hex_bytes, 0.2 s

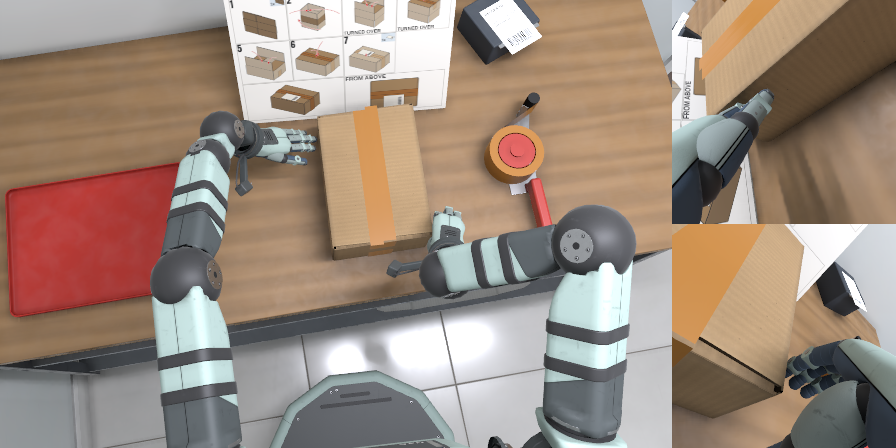R 191 1129 270, 0 100 1, 22 -1 97, 69, tips 12 -2 104, 18 80 106, 3 80 105, -10 81 102. L -115 1138 422, -16 98 -8, -88 -18 -45, 26, tips 46 -87 63, 22 -120 81, 5 -132 82, -15 -120 84. Base. Camera 1222, 1 97 26, 100 -1 0

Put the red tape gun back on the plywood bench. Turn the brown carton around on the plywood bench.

7E97F46B38008008002368008008008048107FC8008008008008008007FF83B6BD800800800B0C8008008008008008007EF81E81F800800800800800800
